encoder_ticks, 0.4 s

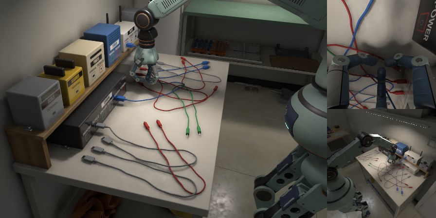R joints 5 56 67 1 51 26, 625 -56 41, 0 0 -100, 86 -52 0, 16, tips 0 -19 131, 13 7 130, -13 7 130. Torso joints 307. Base. Camera 324 915 565, 19 -82 -54, -97 -25 4
2105,2689,2809,2055,2633,2341,16,0,-19,131,13,7,130,-13,7,130,307,0,0,2048

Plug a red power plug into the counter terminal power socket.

2114,2690,2822,2056,2618,2315,15,0,-16,130,10,6,129,-10,6,129,307,0,0,2048
